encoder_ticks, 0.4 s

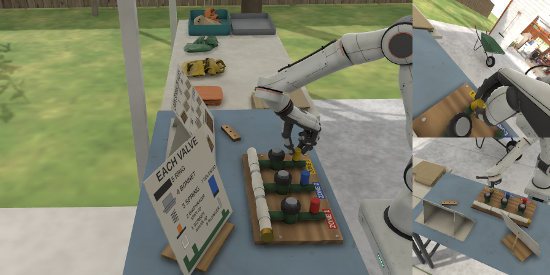R joints 34 16 111 -58 94 111, 343 -342 946, 0 -1 -100, -94 -34 0, 20, tips 18 46 176, 34 86 177, 9 88 178, -14 57 89, -30 56 80. Torso joints 503. Base. Camera 631 897 1723, 2 -86 -51, -100 -2 -1
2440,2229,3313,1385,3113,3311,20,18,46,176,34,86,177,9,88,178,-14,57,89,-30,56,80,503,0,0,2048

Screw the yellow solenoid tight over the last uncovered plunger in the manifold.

2506,2328,3171,1462,3308,3436,3,25,69,168,32,78,174,8,76,173,-15,58,82,-30,58,76,503,0,0,2048
